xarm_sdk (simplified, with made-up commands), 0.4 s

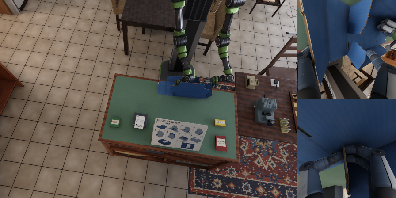R 551 -88 3, 32 -5 -95, 42 90 9, 0, tips 0 -12 123, 12 2 127, -12 1 128. L 475 173 64, 13 -59 -80, -3 -81 59, 101, tips 0 58 146, 12 -58 147, -12 -60 147. Base. Camera 1498 -374 1797, -43 1 -90, -9 99 5
right.set_servo_cartesian([550.5, -88.0, 2.9, 174.5, 17.9, 153.3])
right.set_gripper_position(0)
right.move_thumb(0.0, -11.7, 123.4)
right.move_index(11.5, 1.6, 126.6)
right.move_middle(-11.5, 1.0, 128.1)
left.set_servo_cartesian([475.5, 172.6, 63.8, 143.4, -7.1, 2.9])
left.set_gripper_position(678)
left.move_thumb(0.0, 58.4, 145.7)
left.move_index(11.5, -58.5, 146.6)
left.move_middle(-11.5, -60.1, 146.9)
base.move(0.0, 0.0, 0.0)

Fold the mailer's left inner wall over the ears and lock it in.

right.set_servo_cartesian([548.2, -89.0, -10.3, 174.9, 17.8, 153.6])
right.set_gripper_position(1)
right.move_thumb(0.0, 1.5, 118.1)
right.move_index(11.5, -10.3, 121.7)
right.move_middle(-11.5, -10.6, 121.5)
left.set_servo_cartesian([465.7, 156.4, 75.7, 149.7, -12.7, -4.6])
left.set_gripper_position(662)
left.move_thumb(0.0, 58.9, 145.2)
left.move_index(11.5, -56.7, 146.4)
left.move_middle(-11.5, -57.0, 147.0)
